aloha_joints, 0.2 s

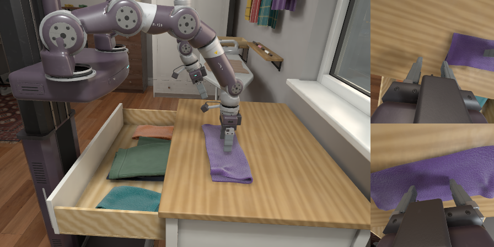R joints -21 75 8 62 0 35 18, 534 -11 198, 1 0 -100, 4 -100 0, 86. L joints 9 31 32 112 -1 -19 -5, 449 251 299, 41 6 -91, 6 -100 -4, 49. Torso joints 831. Base. Camera 398 -873 680, -2 90 -43, 100 4 3
[0.161, 0.548, 0.555, 1.947, -0.017, -0.333, -0.093, 0.52, -0.361, 1.305, 0.137, 1.075, -0.008, 0.615, 0.323, 0.92, 0.831, 0.000, 0.000, 0.000]

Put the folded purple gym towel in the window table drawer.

[0.166, 0.538, 0.548, 1.952, -0.010, -0.317, -0.098, 0.52, -0.359, 1.348, 0.137, 1.041, 0.002, 0.602, 0.313, 0.92, 0.831, 0.000, 0.000, 0.000]
